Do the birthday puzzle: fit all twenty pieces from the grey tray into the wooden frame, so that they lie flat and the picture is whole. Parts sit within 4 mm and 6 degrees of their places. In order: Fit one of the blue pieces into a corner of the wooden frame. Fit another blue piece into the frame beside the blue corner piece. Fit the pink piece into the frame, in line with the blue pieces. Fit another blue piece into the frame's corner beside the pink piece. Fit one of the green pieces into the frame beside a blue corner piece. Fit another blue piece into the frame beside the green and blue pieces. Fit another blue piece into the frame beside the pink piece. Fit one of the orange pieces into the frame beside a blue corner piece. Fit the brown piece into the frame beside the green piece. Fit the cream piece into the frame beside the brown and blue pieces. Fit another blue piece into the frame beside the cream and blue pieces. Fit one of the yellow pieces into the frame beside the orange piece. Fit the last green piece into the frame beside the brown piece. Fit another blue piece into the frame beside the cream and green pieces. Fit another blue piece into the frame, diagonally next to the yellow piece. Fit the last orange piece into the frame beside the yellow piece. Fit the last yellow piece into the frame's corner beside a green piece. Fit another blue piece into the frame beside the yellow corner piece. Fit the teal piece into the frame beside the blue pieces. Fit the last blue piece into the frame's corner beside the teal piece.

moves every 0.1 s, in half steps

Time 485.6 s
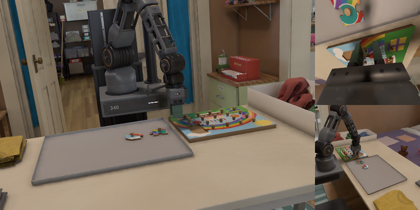C516 R506597541500600500494500600027e475478585

R424506464499568501500
R437512471499550501500
R454518481499530501500
R474522489500512500500
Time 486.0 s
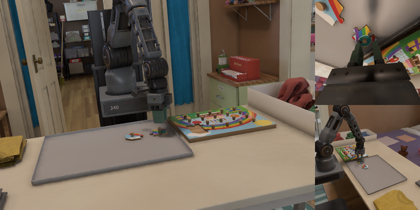C516 R492599534500600500533500594027e469478581

R489514497
R496506502
R500502503499500501500
hold
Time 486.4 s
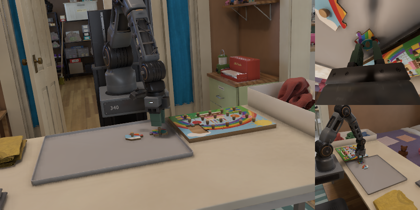C516 R490601533500600500534500594027e469479579

hold
hold
R500518503
R500536503
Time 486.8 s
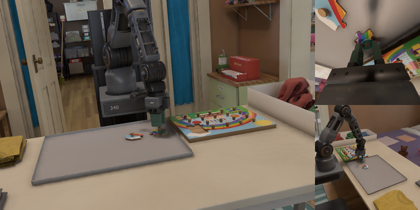C516 R491601533500600499534501594027e470480578

R500536503
R500524503
hold
hold
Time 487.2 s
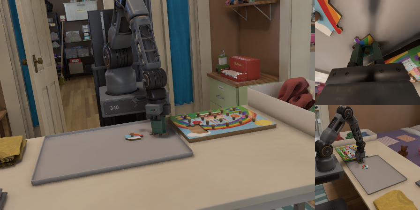C516 R491608533500600500534500594027e472483574

hold
R500502503499500501473
hold
hold
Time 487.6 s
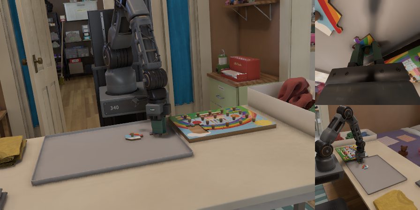C516 R491608533499600499534501594021e472483575

R499502501
hold
hold
hold
hold
